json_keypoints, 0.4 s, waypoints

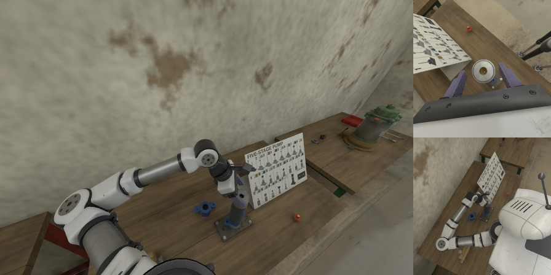R 436 -270 271, -32 -47 -82, -83 56 0, 72. Base. Camera 247 -38 735, 71 -35 -61, -44 -90 0
{"arm": {"points": [474.0, -213.6, 369.4, 474.4, -295.9, 270.7, 397.8, -244.7, 270.7]}, "base": [0.0, 0.0, 0.000]}

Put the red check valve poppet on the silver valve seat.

{"arm": {"points": [454.3, -237.9, 390.4, 479.3, -316.1, 291.5, 390.9, -290.2, 291.6]}, "base": [-0.1, -0.1, 0.000]}
